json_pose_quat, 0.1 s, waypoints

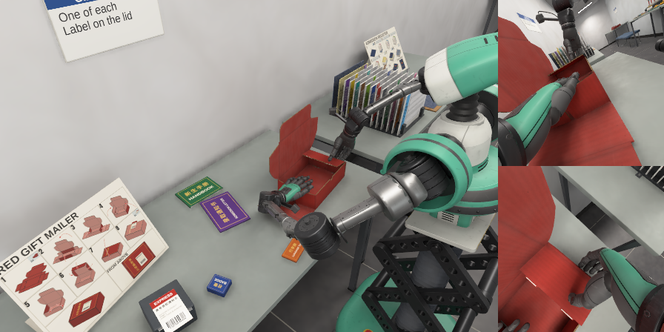R 474 -100 84, 15 60 -79, 33 -78 -53, 58, tips 15 10 124, 21 84 126, 4 82 125, -13 83 122, -28 85 109. L 455 135 5, -9 -47 -88, -16 88 -45, 26, tips 51 -105 73, 26 -140 101, 5 -153 102, -18 -145 97, -40 -124 82. Base. Camera -134 970 930, 58 -56 -59, -72 -69 -6
{"right": {"position": [0.474, -0.100, 0.084], "rotation": [0.302, -0.935, -0.138, -0.122], "gripper": 0.058, "thumb": [0.015, 0.010, 0.124], "index": [0.021, 0.084, 0.126], "middle": [0.004, 0.082, 0.125], "ring": [-0.013, 0.083, 0.122], "little": [-0.028, 0.085, 0.109]}, "left": {"position": [0.455, 0.135, 0.005], "rotation": [0.065, 0.066, -0.967, 0.239], "gripper": 0.026, "thumb": [0.051, -0.105, 0.073], "index": [0.026, -0.140, 0.101], "middle": [0.005, -0.153, 0.102], "ring": [-0.018, -0.145, 0.097], "little": [-0.040, -0.124, 0.082]}, "base": [0.000, 0.000, 0.000]}

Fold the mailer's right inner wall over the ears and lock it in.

{"right": {"position": [0.472, -0.098, 0.068], "rotation": [0.216, -0.958, -0.124, -0.142], "gripper": 0.054, "thumb": [0.015, 0.013, 0.124], "index": [0.021, 0.082, 0.126], "middle": [0.004, 0.080, 0.125], "ring": [-0.013, 0.081, 0.122], "little": [-0.028, 0.083, 0.109]}, "left": {"position": [0.454, 0.136, -0.009], "rotation": [0.074, 0.070, -0.967, 0.235], "gripper": 0.027, "thumb": [0.051, -0.104, 0.076], "index": [0.026, -0.143, 0.097], "ring": [-0.017, -0.145, 0.097], "little": [-0.041, -0.123, 0.084]}}
